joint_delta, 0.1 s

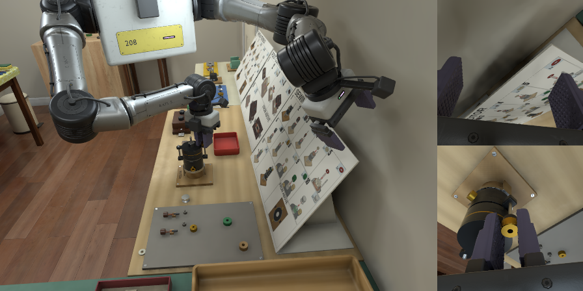R joints 62 8 -95 109 61 -91 155, 324 72 936, 0 0 -100, 80 61 0, 17. L joints 84 18 -82 56 46 -107 -139, 702 254 1131, 11 60 -79, 21 -79 -57, 94. Torso joints 521. Base. Camera 1088 -167 1415, -79 30 -53, 38 92 -5

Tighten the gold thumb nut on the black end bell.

R500500500500500500500515 L500500500499500500500500 B500500500
